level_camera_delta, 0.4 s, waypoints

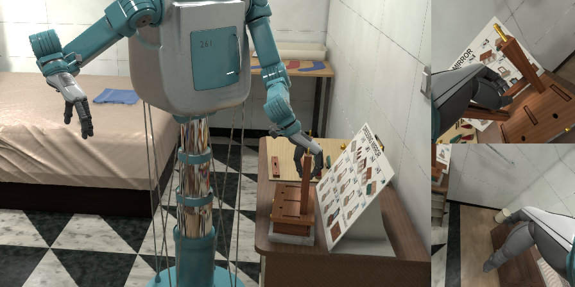R -349 437 1187, 0 100 1, 65 1 -76, 96, tips 15 -12 123, 21 106 124, 4 106 125. L 289 652 1371, -2 100 -2, -98 -1 22, 11, tips 16 -34 124, 24 -60 125, 7 -60 125. Base. Camera 832, 1 38 93, 100 -1 0

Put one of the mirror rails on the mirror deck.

R500500500t500500500i500500500 L499568499500499500489t501488496i499506498m499505498 B500500500
